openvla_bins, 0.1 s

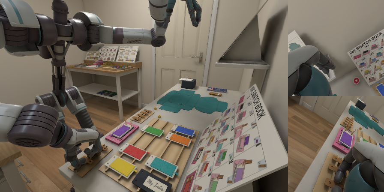R -206 237 510, 2 93 37, 57 -31 76, 2, tips 24 39 134, 28 69 136, 8 54 93. L 166 -338 639, 2 93 36, -84 -18 51, 119, tips 22 14 152, 30 -130 154, 6 -130 154. Base. Camera 412, -2 -93 -36

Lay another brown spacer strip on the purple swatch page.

128 126 127 128 128 128 0 128 128 128 128 127 128 128 128 128 128 128 128 128 128 128 255 128 128 128 128 128 128 128 128 128 128 128 128
